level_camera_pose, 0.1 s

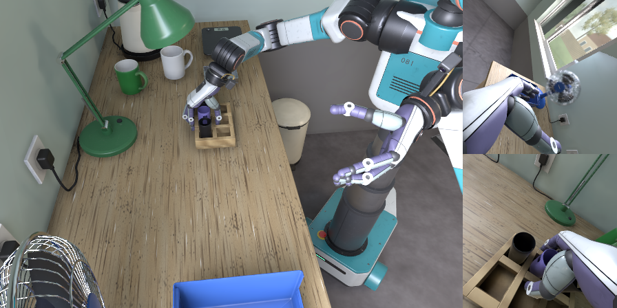R -82 697 775, 15 98 -15, -98 13 -13, 59, tips 15 11 123, 21 85 123, 4 85 123, -12 85 120, -28 84 106. L 174 384 384, -100 6 7, 5 -36 93, 93, tips 15 10 122, 21 -103 119, 4 -105 123, -13 -106 119, -28 -102 98. Camera 725, 0 73 68, 100 0 0
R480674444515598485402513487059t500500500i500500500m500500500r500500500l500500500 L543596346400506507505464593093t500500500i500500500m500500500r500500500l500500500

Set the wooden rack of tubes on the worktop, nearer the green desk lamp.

R480674444515598485402513487060t499500500i501500500m500501500r500501500l500501500
